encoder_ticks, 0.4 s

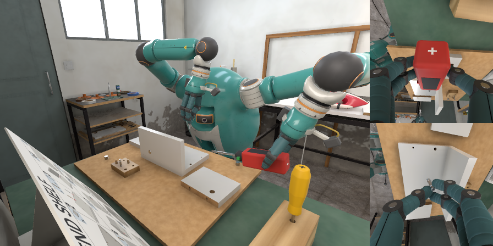R joints 147 17 -79 82 109 -100 87, 384 134 186, 19 -18 -97, 97 16 16, 0, tips 0 -7 145, 12 9 147, -12 4 145. L joints 96 114 -67 97 -48 88 9, 416 430 143, 0 -40 -91, 100 1 -1, 35, tips 0 26 144, 12 -26 146, -12 -26 146. Torso joints 391. Base. Camera 874 567 391, -69 -64 -32, -67 74 -3
3716,2243,1151,2979,3293,915,3038,0,0,-7,145,12,9,147,-12,4,145,3142,3344,1283,3150,1498,3053,2152,35,0,26,144,12,-26,146,-12,-26,146,391,0,0,2048

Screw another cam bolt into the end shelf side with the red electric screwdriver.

3662,2184,1106,3058,3219,1021,3012,0,0,-3,143,12,4,145,-12,2,145,3143,3344,1284,3148,1500,3055,2152,21,0,-3,132,12,-1,137,-12,0,136,391,0,0,2048
